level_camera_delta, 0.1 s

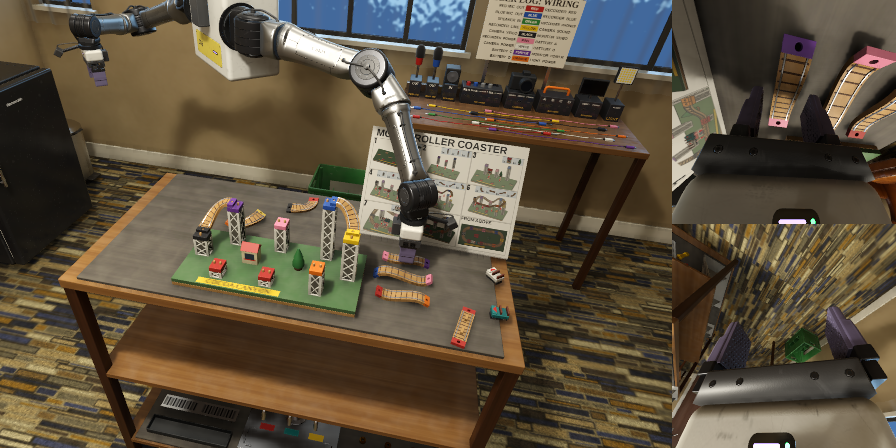R -815 574 1618, 0 100 0, -56 0 83, 94. L 230 737 920, 0 100 0, -17 0 -99, 48. Base. Camera 782, 4 58 81, 100 -6 0

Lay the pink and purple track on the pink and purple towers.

R500500500 L500503499499501501500 B500500500
